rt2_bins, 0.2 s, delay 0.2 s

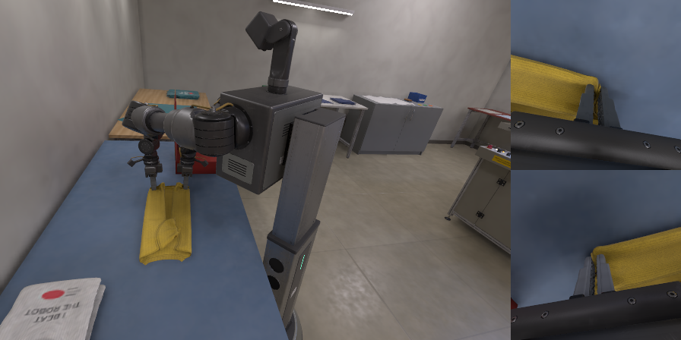R 476 -4 16, -4 14 -99, -75 65 12, 6. L 572 105 16, -12 5 -99, 75 -65 -12, 8. Base. Camera -359 736 714, 46 -76 -46, -81 -57 12

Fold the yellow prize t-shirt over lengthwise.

0 124 131 141 129 127 128 239 124 131 141 128 128 128 237 128 128 128
